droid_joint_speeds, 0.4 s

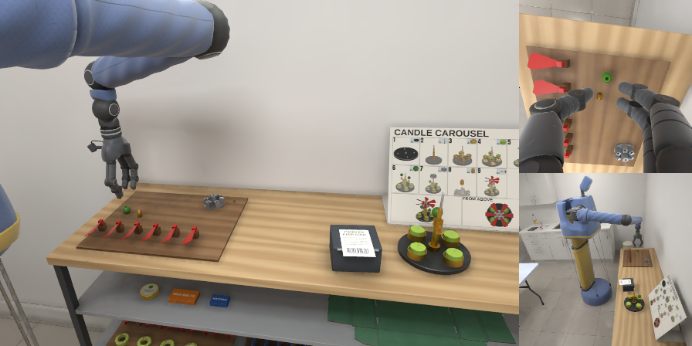R joints 84 -1 -106 87 -74 -5 160, 673 212 109, 0 -1 -100, 95 31 0, 40, tips 0 -32 177, 15 31 178, -15 30 179. Torso joints 903. Base. Camera -92 -703 638, 80 43 -41, 45 -89 -5

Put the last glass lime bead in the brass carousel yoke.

[-0.08, -0.07, -0.06, -0.12, 0.06, -0.03, -0.09, 0.74, 0.000, 0.000, 0.000, 0.000, 0.000, 0.000, 0.000, 0.000, 0.000, 0.000, 0.000, 0.000, 0.000]
